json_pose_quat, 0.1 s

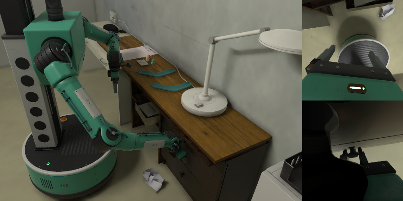R 683 -261 32, 45 20 -87, 40 -92 -1, 34. L 302 170 263, 0 0 -100, 0 -100 0, 110. Camera 401 -1255 1080, 8 83 -55, 100 -8 2
{"right": {"position": [0.683, -0.261, 0.032], "rotation": [0.056, -0.946, -0.198, -0.250], "gripper": 0.034}, "left": {"position": [0.302, 0.170, 0.263], "rotation": [0.000, 1.000, 0.000, -0.001], "gripper": 0.110}}

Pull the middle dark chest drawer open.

{"right": {"position": [0.678, -0.264, 0.032], "rotation": [0.055, -0.946, -0.199, -0.250], "gripper": 0.001}, "left": {"rotation": [0.000, 1.000, 0.001, -0.001]}}
